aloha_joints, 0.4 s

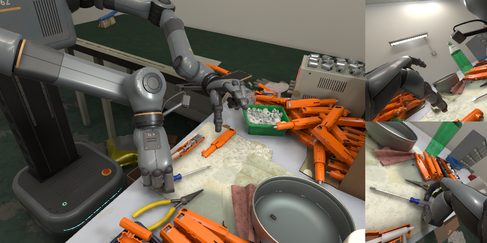R joints 88 32 -103 74 63 -73 115, 711 -106 757, 1 0 -100, 71 -70 1, 0, tips 17 33 107, 25 56 109, 6 45 64, -14 43 56. L joints 58 52 -70 84 113 23 -27, 774 102 853, 69 -49 -53, -52 18 -84, 73, tips 33 14 121, 30 -110 121, 6 -40 65, -13 -38 59. Torso joints 513. Camera 956 -388 1192, -46 67 -57, 82 58 2
[1.020, 0.912, -1.219, 1.471, 1.976, 0.393, -0.479, 0.76, 0.033, 0.014, 0.121, 0.030, -0.110, 0.121, 0.006, -0.040, 0.065, -0.013, -0.038, 0.059, 1.528, 0.563, -1.790, 1.294, 1.092, -1.282, 2.014, 0.00, 0.017, 0.033, 0.107, 0.025, 0.056, 0.109, 0.006, 0.045, 0.064, -0.014, 0.043, 0.056, 0.513]

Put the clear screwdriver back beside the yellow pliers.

[1.020, 0.910, -1.219, 1.468, 1.974, 0.392, -0.477, 0.76, 0.033, 0.015, 0.121, 0.030, -0.110, 0.121, 0.006, -0.040, 0.064, -0.013, -0.038, 0.059, 1.516, 0.551, -1.794, 1.278, 1.085, -1.274, 2.016, 0.00, 0.020, 0.046, 0.102, 0.024, 0.042, 0.098, 0.006, 0.045, 0.064, -0.013, 0.043, 0.056, 0.513]
